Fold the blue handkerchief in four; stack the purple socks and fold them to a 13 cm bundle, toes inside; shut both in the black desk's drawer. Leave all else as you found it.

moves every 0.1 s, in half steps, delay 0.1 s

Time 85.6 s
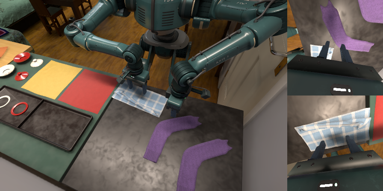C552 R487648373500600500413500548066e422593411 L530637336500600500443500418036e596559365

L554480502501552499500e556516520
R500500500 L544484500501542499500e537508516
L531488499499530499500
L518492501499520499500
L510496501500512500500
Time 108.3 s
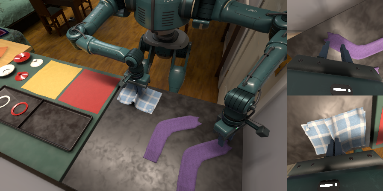C552 R487652373500600500410500543003e422595411 L571647307511598483415500447036e612571371

R499424499500472500500
R497430494500464500500
R494448492500454500500
R493466487501446501500
R491474486501444501500
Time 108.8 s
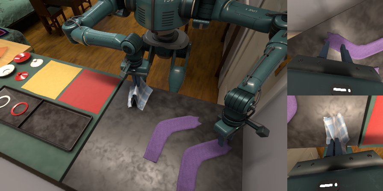C552 R486635372500600500401500510003e422586410 L571647307511598483415500447036e612571371

R493478487500442500500
R493482487500442500500
R491486486500442500500
R493492487500442500500
R491496489500444500500
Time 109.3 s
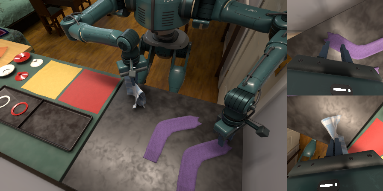C552 R484630368500600500410500456003e422583410 L571647307511598483415500447036e612571371

R491500489500444500500
R493502490497442500500
R494504489497442500500
R494506492500444500500
R499510504500456500500
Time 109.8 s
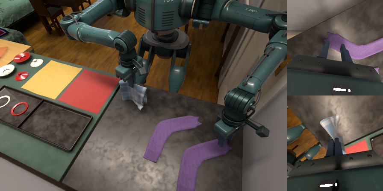C552 R482630365500600499446500416003e422583410 L571647307511598482415500447036e612571371

R506516520500470500500
R514522538496484502500 L500500500
R520528552490494504500
R523534560482500508500
R524542562473500511500
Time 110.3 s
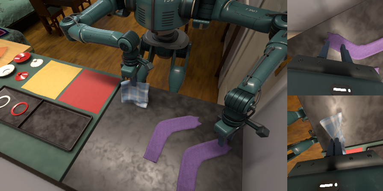C552 R485636374498600494464494407003e419586412 L571648307511598483415500447036e612571371

R521552559469500512500
R520558555466500512500
R520564549465500514500
R518564545465500514500
R515554536471500511500
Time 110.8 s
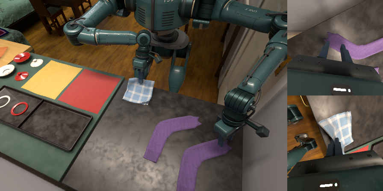C552 R491652390486592464467461414003e426594409 L571648307511598483415500447036e612571371

R512540528476500508500e545516482
R506522514487500505500
hold
hold
hold
